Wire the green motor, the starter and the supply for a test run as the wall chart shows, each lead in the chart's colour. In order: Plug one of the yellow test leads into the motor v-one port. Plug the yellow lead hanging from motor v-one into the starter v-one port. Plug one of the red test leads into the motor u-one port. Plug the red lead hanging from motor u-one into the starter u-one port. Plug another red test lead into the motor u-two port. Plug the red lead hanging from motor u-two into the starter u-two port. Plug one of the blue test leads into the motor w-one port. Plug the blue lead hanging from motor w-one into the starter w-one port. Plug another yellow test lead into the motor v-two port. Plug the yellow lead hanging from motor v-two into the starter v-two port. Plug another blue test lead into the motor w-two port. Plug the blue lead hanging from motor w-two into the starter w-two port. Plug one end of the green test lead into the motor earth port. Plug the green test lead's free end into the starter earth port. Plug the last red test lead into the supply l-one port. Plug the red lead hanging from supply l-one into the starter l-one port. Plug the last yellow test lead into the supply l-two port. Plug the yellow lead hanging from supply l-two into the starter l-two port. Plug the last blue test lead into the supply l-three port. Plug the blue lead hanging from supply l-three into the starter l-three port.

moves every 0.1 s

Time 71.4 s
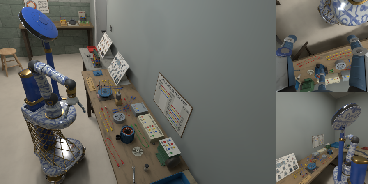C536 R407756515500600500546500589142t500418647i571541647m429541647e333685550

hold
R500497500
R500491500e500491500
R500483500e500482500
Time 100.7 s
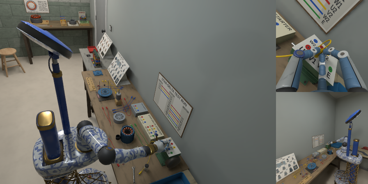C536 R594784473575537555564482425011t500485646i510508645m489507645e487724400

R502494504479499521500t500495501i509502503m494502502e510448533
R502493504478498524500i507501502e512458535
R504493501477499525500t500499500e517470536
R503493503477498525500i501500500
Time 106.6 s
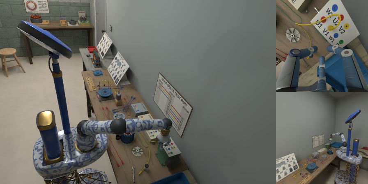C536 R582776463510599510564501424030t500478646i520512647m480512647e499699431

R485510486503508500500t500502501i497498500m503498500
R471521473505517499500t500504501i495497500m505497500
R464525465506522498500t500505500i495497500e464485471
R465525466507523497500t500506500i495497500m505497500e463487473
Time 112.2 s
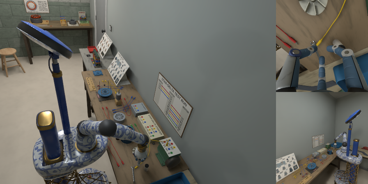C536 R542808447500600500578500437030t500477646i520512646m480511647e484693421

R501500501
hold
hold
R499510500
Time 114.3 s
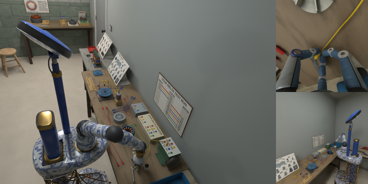C536 R541827449500600501579501438004t500486642i505505639m494506640e495703420

Rt500516493i486490490m516489489
Rt500514494i487490491m514489490
Rt500512495i489491493m512490492
Rt500510496i492493495m509492494
Rt500507498i495495498m506494497
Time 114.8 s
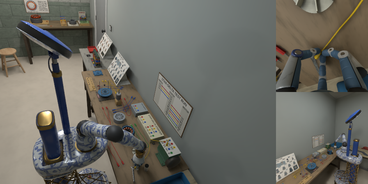C536 R541827449500600501579500438004t500486642i505506640m493507641e495703421

R501505499t500504499i500497500m502496499
R501500499t500505499i498496499m503495498
R500493499t500506498i497495498m505494497
R500487499t500508497i495495497m506494496
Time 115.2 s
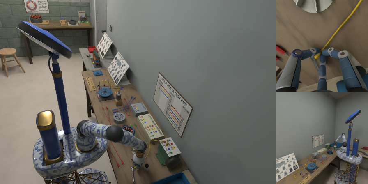C536 R541826448500600501579500438006t500485644i506505641m493506642e494702421

R500482499t500507498i497497499m504495498
R500478500t500503500i502500502m499498501e489489499
R500477500t500502500i503500502m498499501e488488499
R499485500t500504499i501499501m500498500e492493499
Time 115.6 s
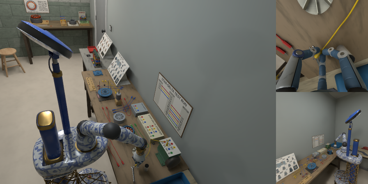C536 R541817448500600500579500438007t500485645i507506643m492507643e489697421

Ri499498500
Ri498498499m502497499
hold
Rt500504498
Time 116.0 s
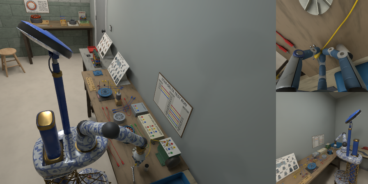C536 R541816448500600500579500438007t500485646i507506644m492507643e489696421

R500498500i498498499
R500487500
R500474500500501499500
R500459500500502499500
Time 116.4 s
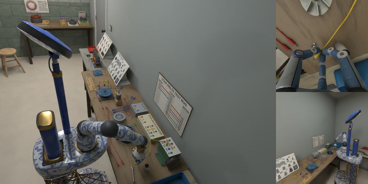C536 R541811448501600501578500438007t500485646i507506644m492507644e486693422

R500450499500502499500e471476504
R500445500501502498500e468476505
R500444500501502498500e468476508
R500444501501503498500e469478512
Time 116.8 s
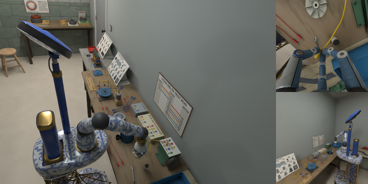C536 R541788448504600501576498436007t500485646i507506644m492507644e473682425

R501445502501503498500e471480514
R503448511502503496500m503498499e475483515
R505453523504502495500
R508466536507502493500
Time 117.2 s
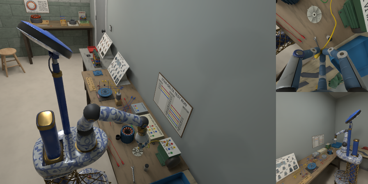C536 R542766453511599504574495433006t500486645i507506644m493507644e462674432

R510479546508501492500
R512488552509501492500t500504499i497498498
R512492555510501492500e505498507
R512493555510500491500e507499506
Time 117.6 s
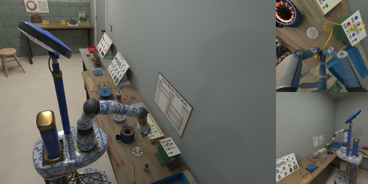C536 R547759474522596515572494431006t500486646i507506644m493507644e461672437

R512493555510500491500e508499509
R512494555510500491500e509499512
R512494554510501490500e510499513
R513494554510501490500
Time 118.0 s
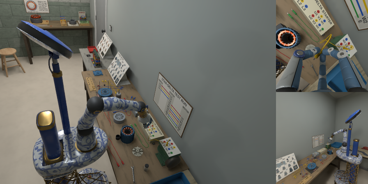C536 R553756497534590527571494429006t500486646i507506644m493507644e465671442

R512494555510500490500
R513497555511500490500
R514501553512499489500
R515513544513498488500
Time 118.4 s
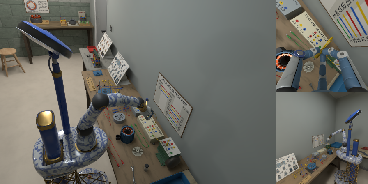C536 R559755520546580539570495429006t500486646i507506644m493507644e471671451

R515526532515496487500
R514535518515495486500
R513541506514495487500
R513545500513495486500
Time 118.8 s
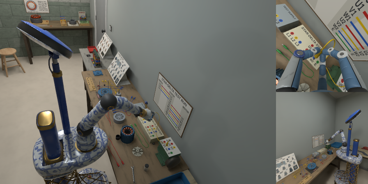C536 R565768530556561555573495432006t500486646i507506644m493507644e483676456

R515548499513495485500
R517547502513496484500e556549497
R518543506513497483500e555558497
R520538514514498482500
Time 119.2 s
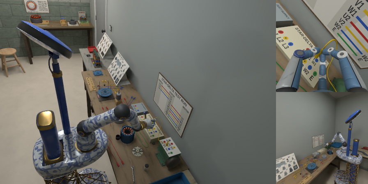C536 R573787531563537568575490435006t500486646i507506644m493507644e504695454

R522534519513499482500t500504498i499497499m504498498
R517531516510500486500
R508528509506501492500
R502518503
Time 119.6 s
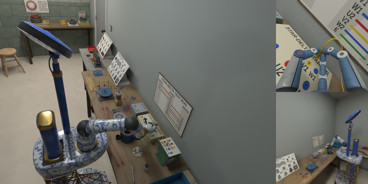C536 R580799537568515572573484434006t500486646i507505644m493507644e519719456

Rm503497498
R500501500500500499500
hold
Ri498498499
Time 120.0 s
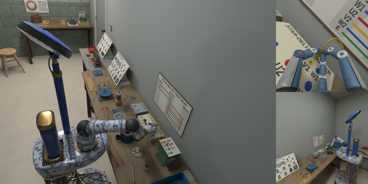C536 R580801537568514572573484434006t500486646i507505644m493507644e519721456

Rm503496498
R499501500501500501500
R497505498504500503500
R495509496507501505500
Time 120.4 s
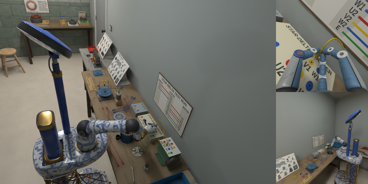C536 R579801538568514572573485434006t500486646i507505644m493507644e520722455

R497509496
R499507499502500501500
R501505500
R502504501t500505498i499499500
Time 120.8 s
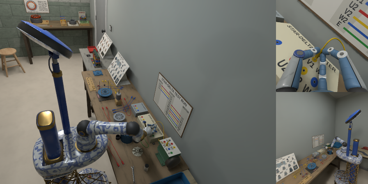C536 R579805536568512572573492432006t500486646i507505644m493507644e521726454

R502503501
R501503501i498497499
R501503500t500505498i497497498m502495498
R501504500
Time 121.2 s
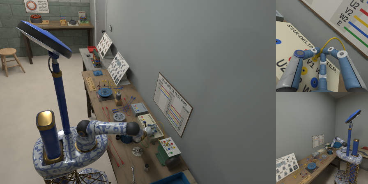C536 R579806537568512572573492432006t500486646i509506645m495507643e521727454

Rt500506498i495497498
Rt500507497i494496497m503494497
Rt500509496i493495496m504493496
Rt500510496i491495495m505492496
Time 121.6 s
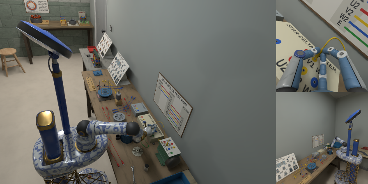C536 R579806537568512572573491432005t500486646i509506645m496507644e521727454

R501503500500500501500t500510495i490494494m506491494
R500503499498500503500t500511495m507490494
R499504498496500505500t500512494i489492493m508489493
R497505497494500506500i488492492m509489492
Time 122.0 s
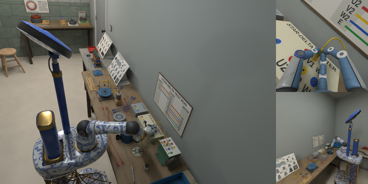C536 R579806536568516572573492432005t500487646i508506645m496507644e520725454

R497507497493500506500t500513493i487491491m509488491
R498509498495500505500t500514493i485491491m510487491
R499510498496500503500t500515492i483491489m510486490
Ri482490488m510489491
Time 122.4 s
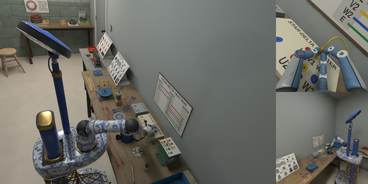C536 R579806536567523570574492433005t500487646i510506646m498507643e519721455

Rt500516491i481489487m511488490
R499506500
R499504500500500501500t500512493i479491486m510492492
hold
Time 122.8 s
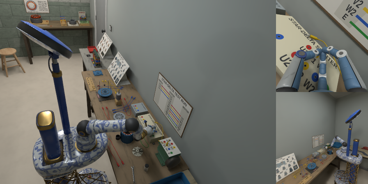C536 R578808535567526570574491433000t500492644i510502645m500503641e519720456

R500502500t500507496i485495491m504495496
R501500500499500502500t500497500i496502498m493501502
R501498501490499507500t500491502i505506501m485505505
R501496502479498514500t500491503i506507502m484507506
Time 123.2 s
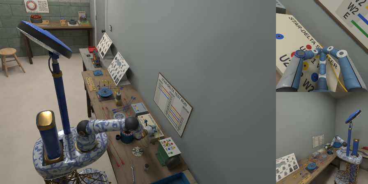C536 R579808536565533569574491434003t500488644i510504645m495504642e518716457

R501494503473497517500m487506505
R501493503472496518500t500497501i503502501m495503502
R503492503471496519500
R503492503471496520500m501500500
